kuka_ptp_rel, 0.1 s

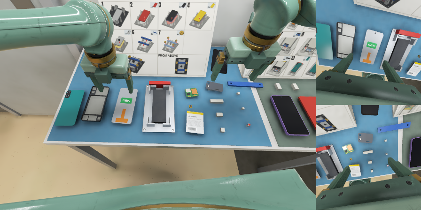R joints 103 61 -95 119 -123 107 -150, 428 -271 976, 0 0 -100, -10 -100 0, 110. L joints 99 30 -97 108 120 -101 99, 446 96 943, -1 0 -100, -17 -99 1, 86. Torso joints 304. Base. Camera 147 -7 1323, 51 -5 -86, -11 -99 0

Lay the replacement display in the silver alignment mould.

R: PTP_REL {A1 -2.25, A2 0.16, A3 -0.64, A4 -1.22, A5 -0.97, A6 -2.55, A7 0.62}
L: PTP_REL {A1 -2.17, A2 -0.41, A3 -0.32, A4 -0.72, A5 -2.80, A6 1.39, A7 -1.23}
